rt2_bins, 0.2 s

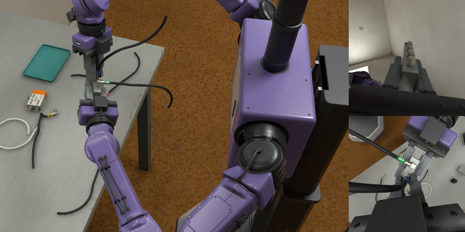R 502 -1 1153, -1 25 -97, 51 83 21, 15. L 506 3 1109, 31 -95 0, 92 30 26, 24. Camera 231 833 2049, 4 -63 -78, -99 -11 4

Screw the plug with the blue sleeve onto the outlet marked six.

0 128 130 128 120 125 162 213 128 128 128 128 128 128 254
